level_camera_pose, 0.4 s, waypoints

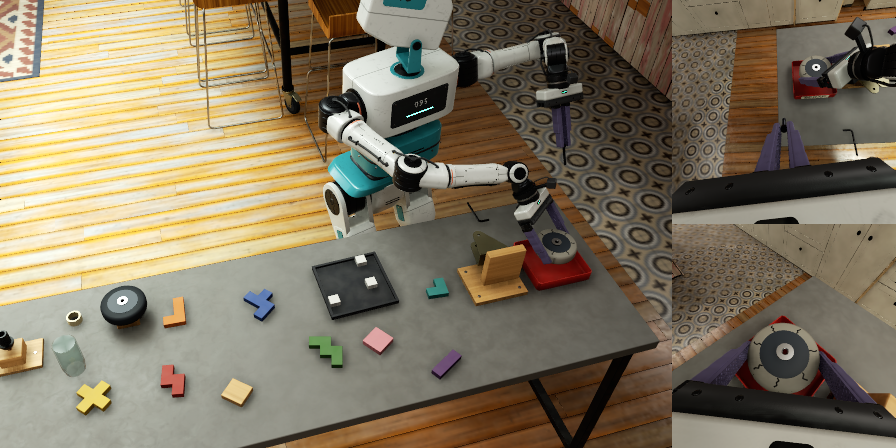R 635 1415 1346, 53 76 -39, -59 0 -81, 119. L 680 1240 1608, 18 87 -46, -93 0 -36, 12. Base. Camera 2342, 0 70 71, 100 0 0
R659854586553576461441500419119 L670810652518587454407500464012 B500500500

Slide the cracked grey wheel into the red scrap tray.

R659859587553576461441500419109 L670810652518587454407500464007
